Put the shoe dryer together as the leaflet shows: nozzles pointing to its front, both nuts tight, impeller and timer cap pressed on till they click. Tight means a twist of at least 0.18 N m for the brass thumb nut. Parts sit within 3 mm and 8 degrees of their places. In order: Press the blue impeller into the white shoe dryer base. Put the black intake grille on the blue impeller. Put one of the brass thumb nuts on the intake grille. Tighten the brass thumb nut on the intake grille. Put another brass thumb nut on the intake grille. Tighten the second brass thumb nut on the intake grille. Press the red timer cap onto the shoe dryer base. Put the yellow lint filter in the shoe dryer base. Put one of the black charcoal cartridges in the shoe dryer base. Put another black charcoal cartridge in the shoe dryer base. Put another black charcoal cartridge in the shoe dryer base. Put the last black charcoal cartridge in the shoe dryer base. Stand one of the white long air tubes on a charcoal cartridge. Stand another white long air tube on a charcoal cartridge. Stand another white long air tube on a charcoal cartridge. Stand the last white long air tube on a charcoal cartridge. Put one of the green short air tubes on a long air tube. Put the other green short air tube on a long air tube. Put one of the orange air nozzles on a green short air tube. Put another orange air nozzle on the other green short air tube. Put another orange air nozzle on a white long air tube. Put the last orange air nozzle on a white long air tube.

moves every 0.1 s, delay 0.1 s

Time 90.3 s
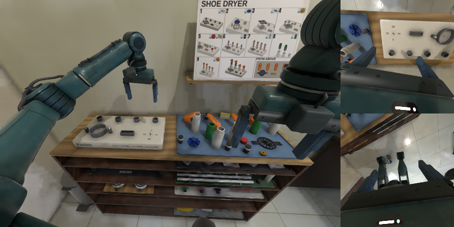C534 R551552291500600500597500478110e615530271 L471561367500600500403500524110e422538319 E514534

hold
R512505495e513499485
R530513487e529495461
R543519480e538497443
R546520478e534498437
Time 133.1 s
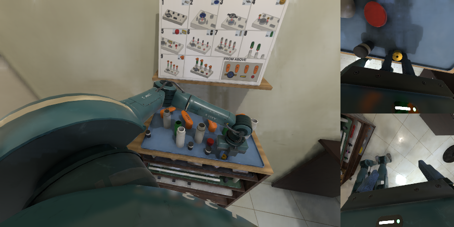C541 R608572202500600500566500425110e594538131 L564629321501600500598499482024e494558346 E549541

L482466500500488501500
L472462501500482500500
L463462502500478500500
L456466504499477501500
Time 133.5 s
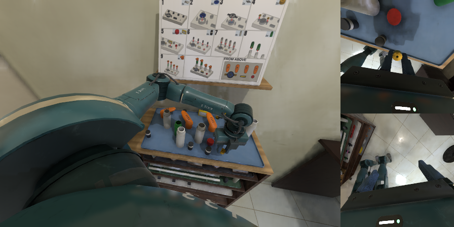C541 R608572202500600500566500425110e594538131 L557617321501600500600499498024e487553349 E549541

L454471506499477501500
L451475508500477501500
L449478509500477501500
L447481510500476500500
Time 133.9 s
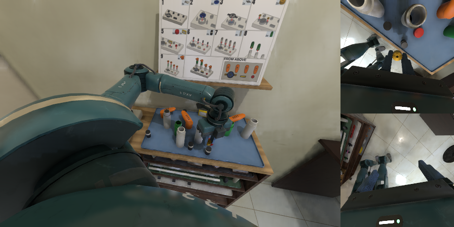C541 R608572202500600500566500425110e594538131 L538604323501600500595499531024e468548353 E549541

L447484511500476500500
L446486512499476501500
L446489513499476501500
L446492514500476500500
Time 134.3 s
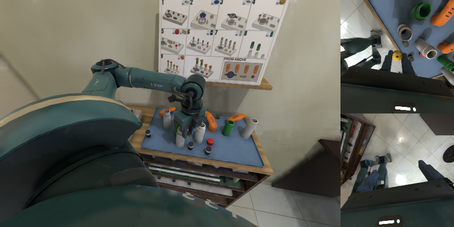C541 R608572202500600500566500425110e594538131 L516597328501600500579499561024e443543349 E549541

L445495514500476500500
L446498515500476501500
L446500517500476501500e449494457
L446502518500477501500e453496452
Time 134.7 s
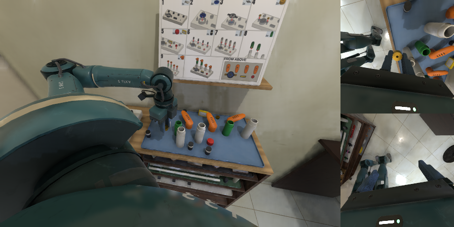C541 R608572202500600500566500425110e595538131 L491595335501600501549499587024e412538330 E549541

L447502517500477500500e461496451
L446502517500477500500e468494451
L446502517500477500500e474496453
L447503517500477501500
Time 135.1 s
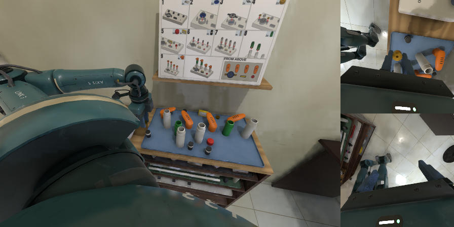C541 R608572202500600500566500425110e595538131 L468595342501600501518499598024e398537309 E549541

L446503518500476501500
L447503517500477500500
L446502517500477500500e491498470
L447502517500477501500e493502476
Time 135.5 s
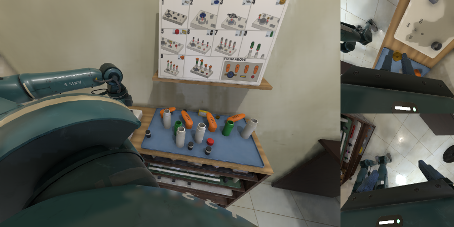C541 R608572202500600500566500425110e595538131 L446597350501600500484500599024e393535294 E549541

L447503518500477501500e496501483
L448503518501477500500e498499488
L447503517501477500500e499501493
L446504518500476501500e499503497
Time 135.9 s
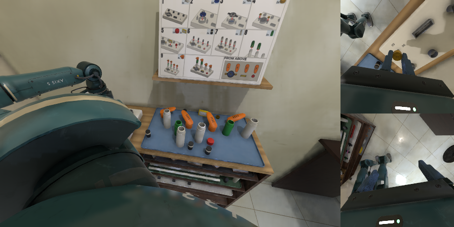C541 R608571202500600500566500425110e595538131 L427597356501600501456500590024e392535289 E549541

L448505518500477501500
L449506518500477500500
L448507517501477500500
L451510517501478501500e502507511
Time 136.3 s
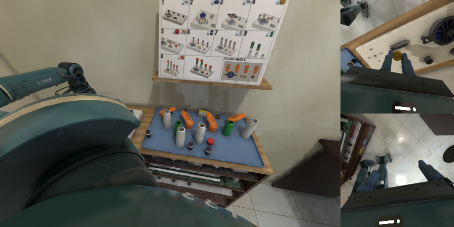C541 R608572202500600500566500425110e594538131 L401600365502600501425501566024e392536291 E549541

L455513516500480501500
L466516513500485501500
L480515508501491501500
L491509504501495501500
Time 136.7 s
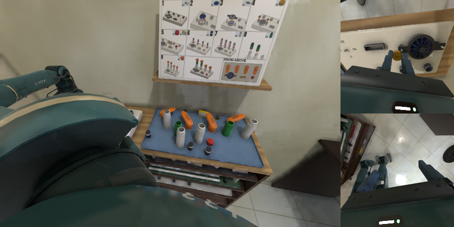C541 R608573202500600500566500425110e594538131 L385606370501600501411501546024e393540295 E549541

hold
L500500500500500500500
L501500500
hold
L501502500
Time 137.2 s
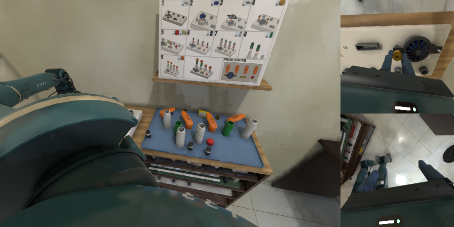C541 R608573202500600500566500425110e594538131 L383608371500600501409500542024e393540297 E549541

L502505501499500499500
L502507501
L501507500
L500507500
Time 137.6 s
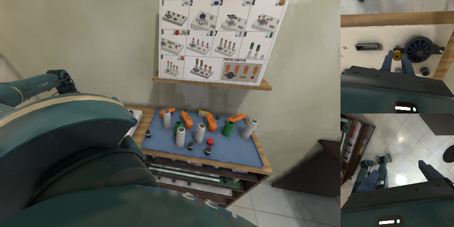C541 R608573202500600500566500425110e594538131 L383610371501600501409501542024e393541298 E549541

L500507500
hold
hold
L501501500500522500500e499502500
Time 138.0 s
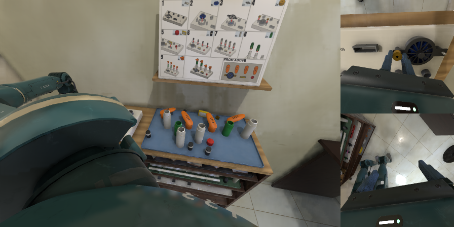C541 R608573202500600500566500425110e594538131 L383612371501600501409501542024e393541298 E549541

Re501503501 L501500500500544500500
L501500500500554500500e500503498
L501500500500555500500
L501500500500555500500e500504500
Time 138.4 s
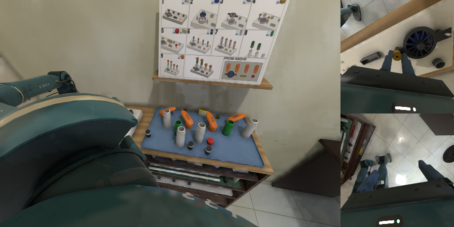C541 R608572202500600500566500425110e595538131 L383611371501600500449500586024e394541298 E549541

L501500500500555499500
L501500500500555499500
L501500500500555500500e500502500
L501500501501554500500
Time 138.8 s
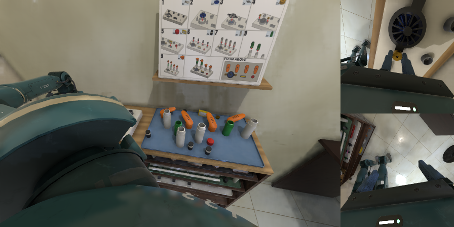C541 R608572202500600500566500425110e595538131 L383612371501600500516500599024e394542298 E549541

L501500501500554499500
L501500501500555499500e500503501
Re500501500 L501500501501554499500
L501500501501555499500e500503497
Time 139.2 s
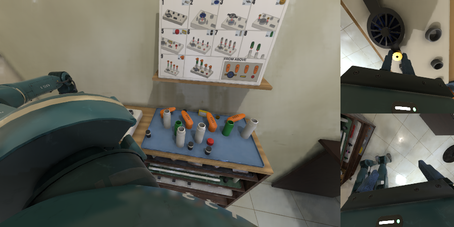C541 R608572202500600500566500425110e595538131 L383611371501600500581499559024e394542298 E549541

L501500501501555499500
L501500501501555499500e500503499
L501500501500555499500
L501500501500555499500e500503501
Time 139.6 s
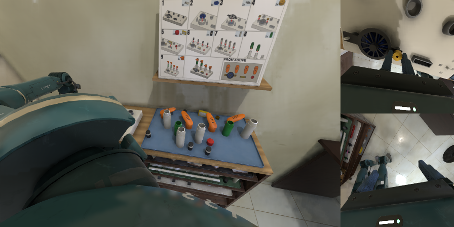C541 R608573202500600500566500425110e594538131 L383612371501600500597500474024e393543298 E549541

L501500501500554499500
L501500501500555499500e500504500
Re500498500 L501500501500555499500
L501500501500554499500
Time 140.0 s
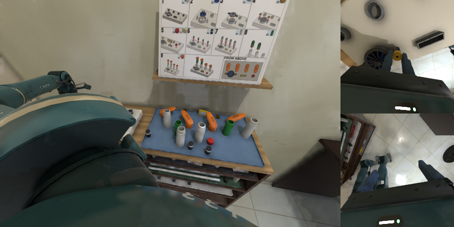C541 R608571202500600500566500425110e595538131 L383610371500600500550500413024e393542298 E549541

L501500501500554499500e500501501
Re500500500 L501500500500555499500
L501500500500554499500e500503500
L501500500500554499500
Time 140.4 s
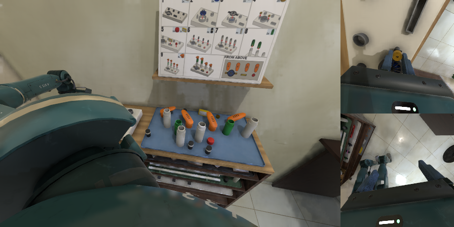C541 R608571202500600500566500425110e595538131 L383611371500600500474500403024e393543297 E549541

L501500500500555499500e500503500
L501500500500555499500
L501500500500551499500
L501500500500533499500e500503501
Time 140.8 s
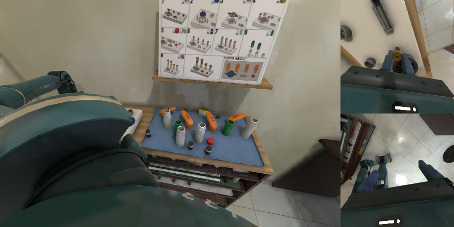C541 R608571202500600500566500425110e595538131 L383611371501600500413501450024e393542298 E549541

L501500500500513499500
hold
hold
L501500500500499500514
